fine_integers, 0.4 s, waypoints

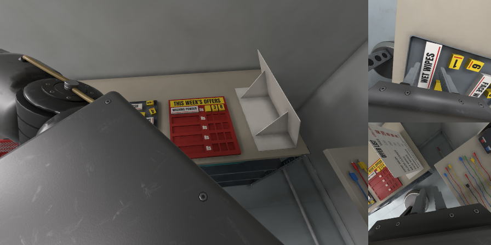R 623 -274 471, 23 19 -96, 47 -88 -6, 20. L -25 590 53, 0 0 -100, 62 79 0, 48. Base. Head 44 58. Camera 99 48 719, 38 37 -85, 70 -72 0
62327,-27361,47071,-29014,-7055,-4077,2015,-2547,58963,5304,10221,29707,36,4780,0,0,0,7698,10070

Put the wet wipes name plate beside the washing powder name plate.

62380,-27366,47037,-29014,-7053,-4071,2015,-2715,58938,2322,10212,29735,42,4780,13,6,0,7674,10062
